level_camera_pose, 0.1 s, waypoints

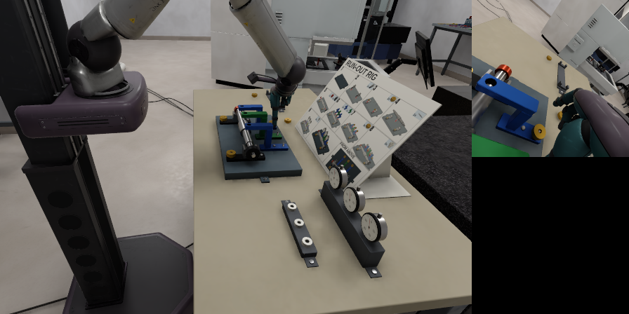R 146 385 872, 0 99 14, 4 -14 99, 71, tips 15 -12 123, 15 106 124, 6 43 75, -10 40 66, -21 39 60. Base. Camera 1331, 2 55 84, 100 -4 0
R537596468500599514504486599071t500500500i500500500m500500500r500500500l500500500 B500500500

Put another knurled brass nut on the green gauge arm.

R537595469500599514503486599055t500517502i500482502l500499501
